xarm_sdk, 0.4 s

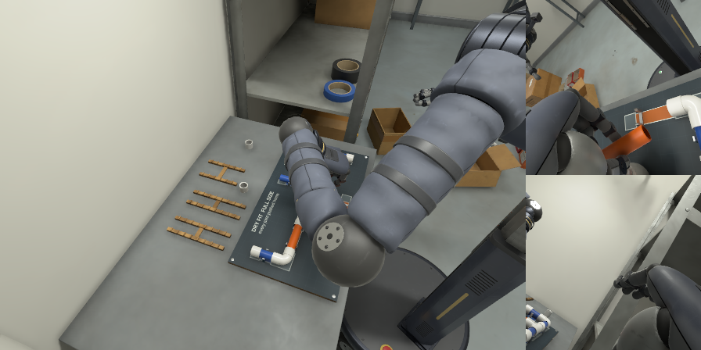R 258 -102 152, 61 61 -50, 36 35 86, 96, tips 15 -12 123, 21 106 124, 4 106 125, -13 107 122, -28 104 102. L 283 258 85, 15 -10 -98, 58 81 1, 7, tips 15 -31 124, 16 -60 126, 7 -45 63, -10 -43 56, -22 -42 51. Camera -36 718 700, 54 -41 -73, -61 -79 -1
right.set_servo_cartesian([258.4, -101.8, 151.7, 120.2, 0.1, 134.8])
right.set_gripper_position(850)
right.move_thumb(15.0, -12.1, 123.1)
right.move_index(21.1, 105.7, 124.2)
right.move_middle(4.0, 106.4, 125.3)
right.move_ring(-12.5, 106.7, 121.6)
right.move_little(-28.1, 104.4, 102.2)
left.set_servo_cartesian([282.9, 257.7, 84.9, 179.7, 10.4, 144.2])
left.set_gripper_position(59)
left.move_thumb(15.1, -30.8, 124.2)
left.move_index(16.3, -60.0, 125.8)
left.move_middle(6.7, -45.0, 63.0)
left.move_ring(-9.6, -42.8, 55.9)
left.move_little(-21.8, -41.8, 50.6)

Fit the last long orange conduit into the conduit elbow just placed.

right.set_servo_cartesian([258.4, -101.8, 151.6, 120.2, 0.1, 134.6])
right.move_thumb(14.9, -12.0, 123.1)
right.move_index(21.1, 105.6, 124.3)
right.move_middle(3.9, 106.3, 125.3)
right.move_ring(-12.6, 106.7, 121.6)
right.move_little(-28.2, 104.3, 102.2)
left.set_servo_cartesian([234.3, 232.5, 52.8, 179.9, 11.8, 121.0])
left.set_gripper_position(0)
left.move_thumb(17.6, -47.7, 119.2)
left.move_index(18.6, -42.9, 119.2)
left.move_middle(6.7, -45.1, 63.0)
left.move_ring(-10.1, -42.3, 56.2)
left.move_little(-21.5, -41.9, 50.5)
